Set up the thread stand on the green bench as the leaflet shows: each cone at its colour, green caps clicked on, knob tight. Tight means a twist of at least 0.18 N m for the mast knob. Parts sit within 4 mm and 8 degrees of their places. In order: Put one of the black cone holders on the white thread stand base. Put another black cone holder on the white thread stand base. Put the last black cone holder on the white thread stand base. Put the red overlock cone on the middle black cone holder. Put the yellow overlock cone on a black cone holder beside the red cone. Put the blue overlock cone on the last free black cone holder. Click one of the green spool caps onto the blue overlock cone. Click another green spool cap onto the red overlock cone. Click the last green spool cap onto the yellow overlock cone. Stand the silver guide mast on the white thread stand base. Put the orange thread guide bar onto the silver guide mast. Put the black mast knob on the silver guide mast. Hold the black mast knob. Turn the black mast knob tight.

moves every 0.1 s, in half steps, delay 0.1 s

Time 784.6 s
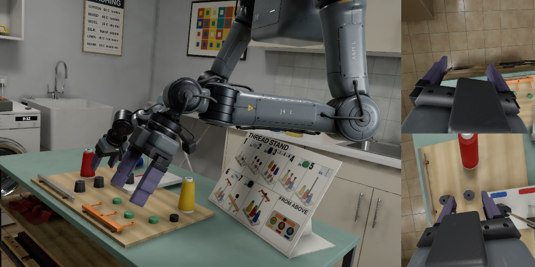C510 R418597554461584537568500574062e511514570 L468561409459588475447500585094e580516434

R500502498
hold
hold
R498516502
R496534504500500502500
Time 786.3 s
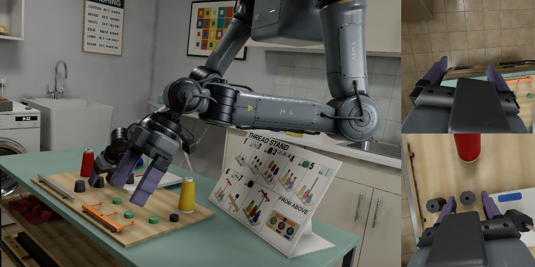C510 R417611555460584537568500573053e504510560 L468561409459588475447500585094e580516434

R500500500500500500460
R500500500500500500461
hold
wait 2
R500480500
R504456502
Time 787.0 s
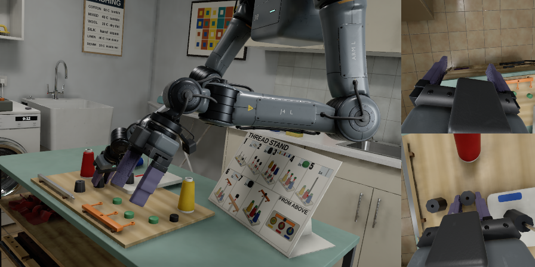C510 R417611555460584537568500573034e504510560 L468561409459588475447500585094e580516434

R512436510502498500500e543520563
R522424514502494500500e547518577
R530416517500490500500e547512583
R534414519500490500500e543504585
R538414523500488500500
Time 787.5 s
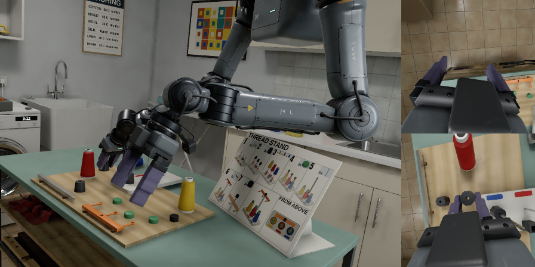C510 R422590558458584535564501577034e518515582 L468561409459588475447500585094e580516434

R544422527502488500500
R561442533502488500500
R573464541500488500500
R581484547500488498500
R583496549502488500500
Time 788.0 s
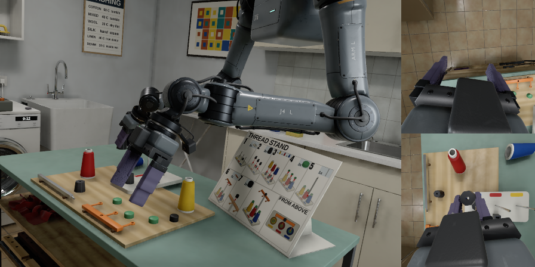C510 R438574566454584529555501584034e533511604 L468561409459588475447500585094e580517434

R577500545502490500500
R569500539500492500500
R552502529500494500500
R534502519
R514500510
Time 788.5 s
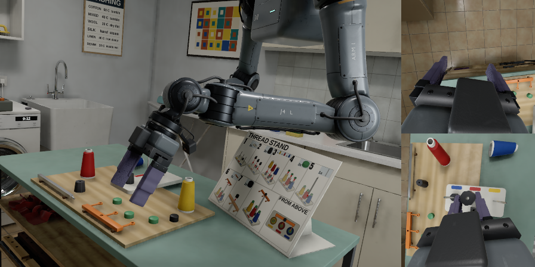C510 R456574576452584526548500588034e547506614 L469561409459588475447500585094e580517434

hold
hold
R500510500e498498502
R502518500
R500518500
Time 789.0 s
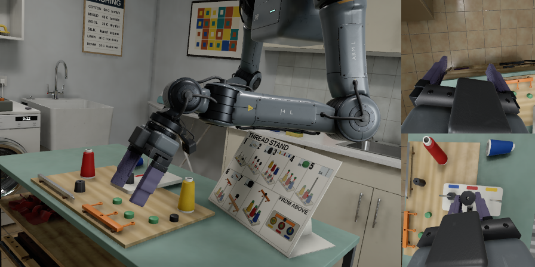C510 R457575577452584526548500588034e549505616 L468561409459588475447500585094e580516434

R500518498
R500526500
R500540500
R500560500
R500574500
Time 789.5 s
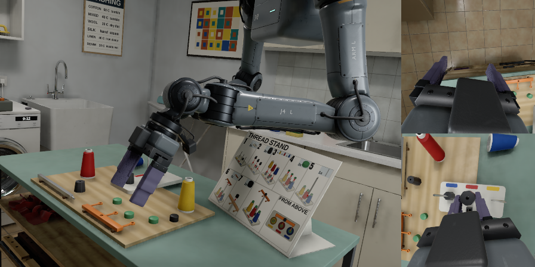C510 R457582577452584527548500588034e549506613 L468561409459588475447500585094e580516434

R500580500
R500578500
R500560500
R500542500
R500528500
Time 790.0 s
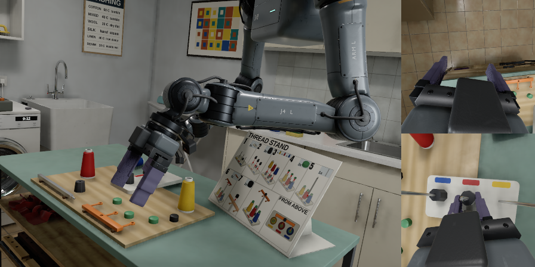C510 R457603577452584527548500588034e548512602 L468561409459588475447500585094e580516434

R500518500
R500510500
hold
hold
R500500500500500500520
hold
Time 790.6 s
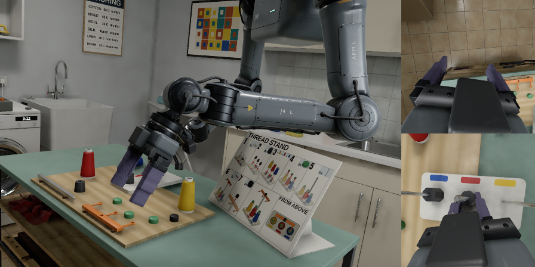C510 R457607577452584527548500588034e548513601 L468561409459588475447500585094e580516434

hold
hold
hold
hold
R504488500e500494514
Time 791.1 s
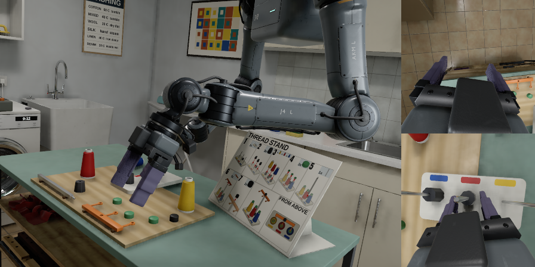C510 R457607577452584527548500588054e548513601 L468561409459588475447500585094e580516434

R508466498
R508442496500498500500
R508420494500494500500
R506406496500492500500
R502398498500490500500
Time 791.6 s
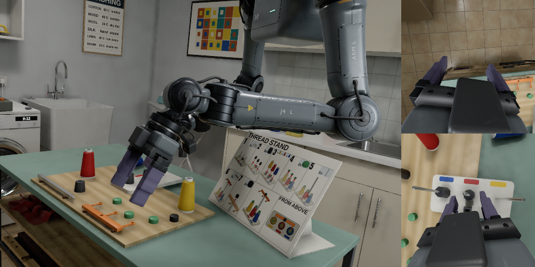C510 R459592576451584525545500589054e550509608 L468561409459588475447500585094e580516434

R488398492500486500500e497470548
R472402480500484500500e485480532
R449422467500484500508e474502502
R429454451500482500500e463524469
R415480441500482500500e455538445
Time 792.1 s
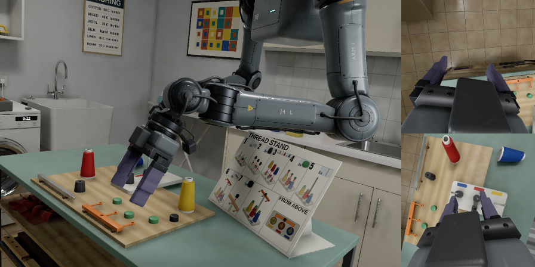C510 R452568571449584518533500595054e549504617 L468561409459588475447500585094e580516434

R409494440500482500500e451538433
R409504440500480498500e447534429
R413516439500480498500
R417530443498482500500
R423546445498482502500
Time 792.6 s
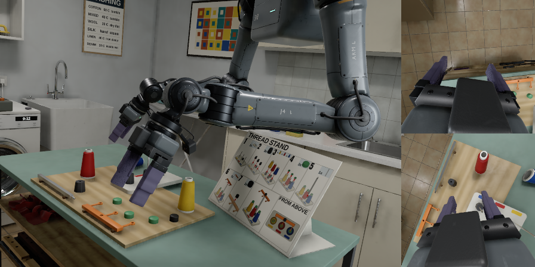C510 R427569554447584509515499599062e534513599 L468561409459588475447500585094e580516434

R433562451500482500500
R441576459500484500500
R451584467498486500500
R464586473498488500500
R472574480500490500500
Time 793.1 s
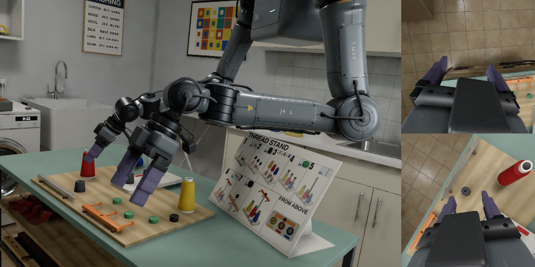C510 R409590542447585499499500600062e515514580 L468561409459588475447500585094e580516434

R480552486
R490530494500498502500
R498514500
R502504502
hold
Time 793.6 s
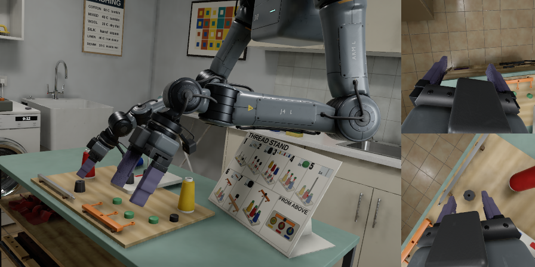C510 R406598540446584498496500600062e510513576 L469561409459588475447500585094e580516434

hold
R498518500
R494536500
R492544498
R490546502500500498500
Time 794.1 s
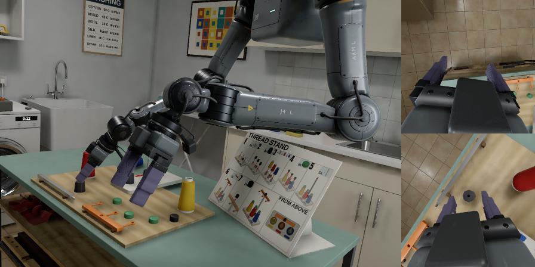C510 R405603540446584498496500600062e508512573 L468561409459588475447500585094e580516434

R494540500
R496526500
R500514500
hold
hold
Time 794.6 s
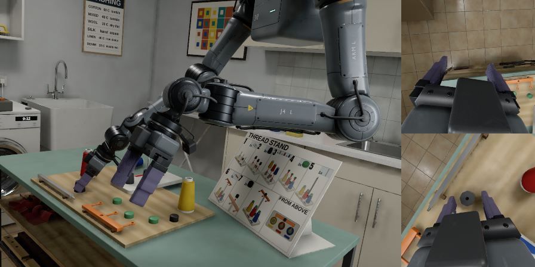C510 R404611540447585498496500600062e500508565 L468561409459588475447500585094e580516434

R500498500498500500460
R500500500500500500460
R500500500500500500460
hold
hold
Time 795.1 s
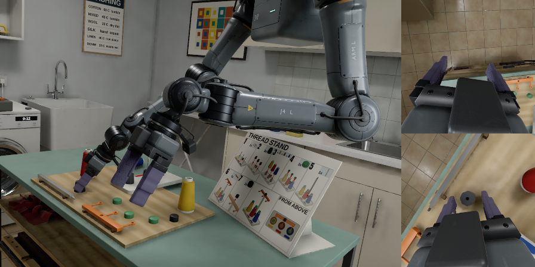C510 R404611540447585498496501600056e500508566 L468561409459588475447500585094e580516434

R500500502500500500460
R500500500500500500465
hold
R500500500
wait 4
R500480502
R504456504
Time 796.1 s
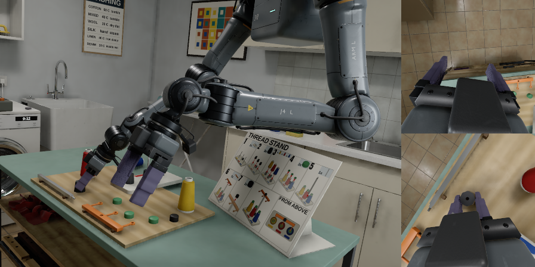C510 R404610540447585498496501600033e500508566 L468561409459588475447500585094e580516434

R518436516
R532424525e567522577
R543420533e569516579
R545420537e567510571
R547420537
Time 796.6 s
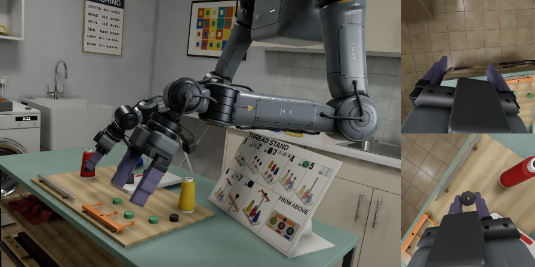C510 R412591546447585498497501600033e516514583 L468561409459588475447500585094e580516434

R551422539
R557430545
R563442551
R569458557
R575472559
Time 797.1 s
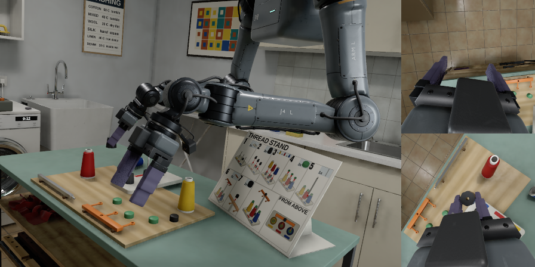C510 R427572558446584498496501600033e535514598 L468561409459588475447500585094e580517434

R579486563
R579498563500502500500e581468551
R579504563
R579506565
R579512563
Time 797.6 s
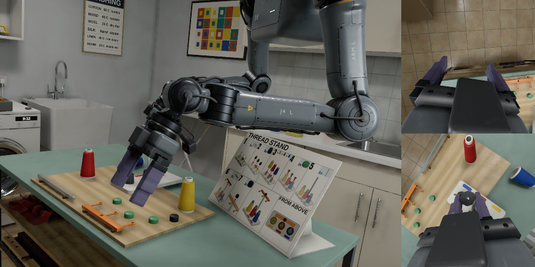C510 R449569575446584498497501600033e558507610 L468561409459588475447500585094e580517434

R579514561
R573514557
R565516551
R549512539
R532508525
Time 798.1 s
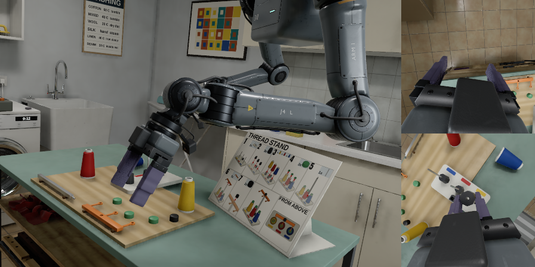C510 R470573591446584498497501600033e578492620 L469561409459588475447500585094e580517434

R516504514
R504502504
hold
hold
R498508500
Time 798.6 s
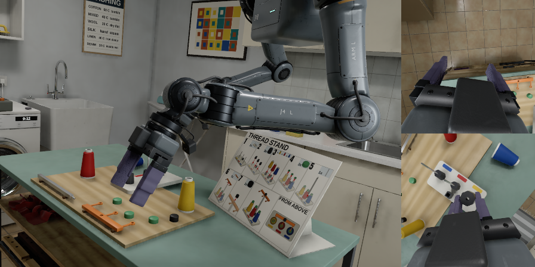C510 R472574593447584498497500600033e580490620 L468561409459588475447500585094e580517434

R498518500
R498518500
R500518500
R500528500e492508496
R500542500e488512492
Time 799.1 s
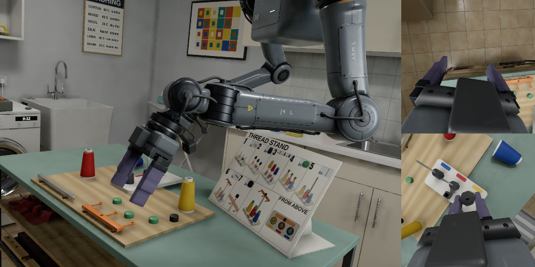C510 R472579593447584498497501600033e579492619 L468561409459588475447500585094e580516434

R500558500e486522484
R500574500e482530476
R500580500e478532472
R500576500e476530474
R500562500
